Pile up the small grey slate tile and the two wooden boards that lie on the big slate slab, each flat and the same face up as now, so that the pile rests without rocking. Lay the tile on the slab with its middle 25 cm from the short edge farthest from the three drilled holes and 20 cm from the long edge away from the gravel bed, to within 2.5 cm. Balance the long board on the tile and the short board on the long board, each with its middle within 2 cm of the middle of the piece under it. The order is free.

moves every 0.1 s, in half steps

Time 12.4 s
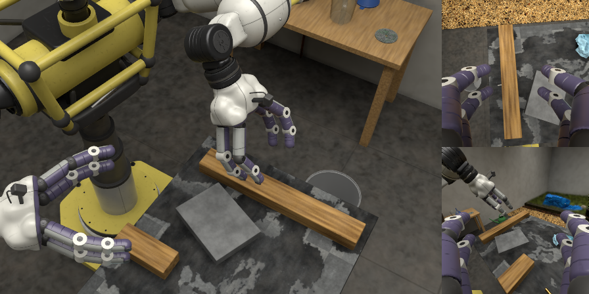C552 R441737395594518528526509404202t529383735i529616735m471616735r471384735e306826375 L530765448544584469441501419112t529570735i529432734m471432734r471569735e558705570

L533590524491488486500t500497500i500501500m500501500r500498500
L513594512491490488500
L501582504495492491500
L500564500498494494500
L498534501
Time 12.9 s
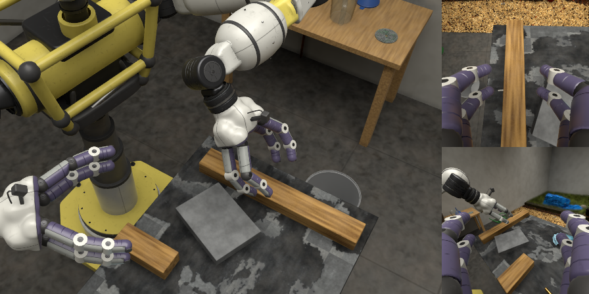C552 R442737395594519528526509404202t529383735i529616735m471616735r471384735e306825374 L534785451554578467448499415109t529568735i529433734m471433734r471567735e563715571

L498510501502500499500
hold
L499500498
hold
hold
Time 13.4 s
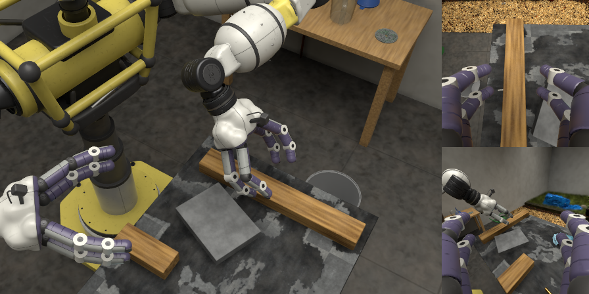C552 R442737395594518528526509404202t529383735i529616735m471616735r471384735e306825374 L534786451554578467448500415109t529568735i529433734m471433734r471567735e562715570

L509514495502500506500t500489500i500505500m500505500r500495500
L520532490506500511500
L527546488510500515500t500495500i500505501m500505501r500495500
L527550486512500519500t500498500i500505501m500505501r500495500
L519550488510500520500i500505500m500505500r500495500e509530501
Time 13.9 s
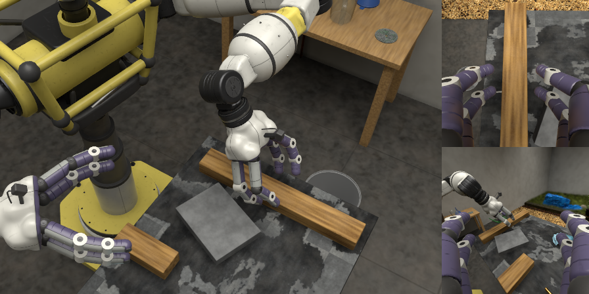C552 R442737395594519528526509404202t529383735i529616735m471616735r471384735e306825374 L538796448543587474448501415093t529558735i529440735m471440735r471561735e564722570

L512552493508500514500t500497500i500503500m500503500r500497500
L505542496503500507500t500493499i500508499m500508499r500492499
L500532500t500501500i500501500m500501500r500499500
L501516502t500503500
L498504501497502499500
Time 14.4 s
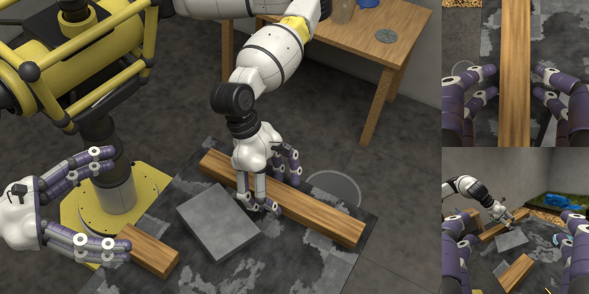C552 R442737395594518528526509404202t529383735i529616735m471616735r471384735e306825374 L539805448539589477448500415088t529557735i529443735m471443735r471557735e566727569

Lt500501500r500501500
L500500500
Lt500494500i500506500m500506500r500494500
Lt500488500i500512500m500512500r500488500
Lt500488500i500512500m500512500r500488500
